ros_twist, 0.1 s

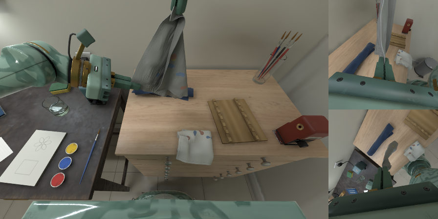R 479 -28 1204, 16 14 -98, -61 -76 -20, 2. L 441 85 1026, 23 -83 -50, -97 -22 -8, 2. Base. Head 0 55. Camera 172 0 1282, 57 0 -82, 0 -100 0

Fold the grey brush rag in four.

right_twist: {linear: {x: -0.018, y: -0.012, z: -0.030}, angular: {x: -0.14, y: -0.04, z: 0.37}}
right_gripper: {position: 0.003}
left_twist: {linear: {x: -0.003, y: 0.081, z: 0.045}, angular: {x: 0.54, y: -0.02, z: -0.03}}
left_gripper: {position: 0.003}
cmd_vel: {linear: {x: 0.000, y: 0.000}, angular: {z: 0.00}}
head: {pan: 0.00, tilt: 0.00}
